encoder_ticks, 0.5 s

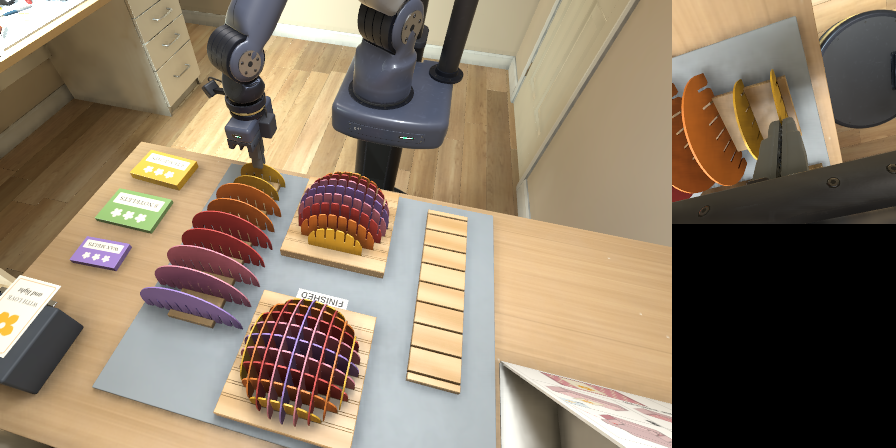R joints 32 33 104 1 42 57, 383 -198 926, 0 1 -100, -100 -1 0, 1. Torso joints 542. Base. Camera 879 85 1441, -59 -14 -80, -25 97 2
2410,2427,3236,2054,2529,2699,1,542,0,0,2048

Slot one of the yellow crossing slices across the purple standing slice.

2395,2353,3218,2051,2620,2564,0,542,0,0,2048
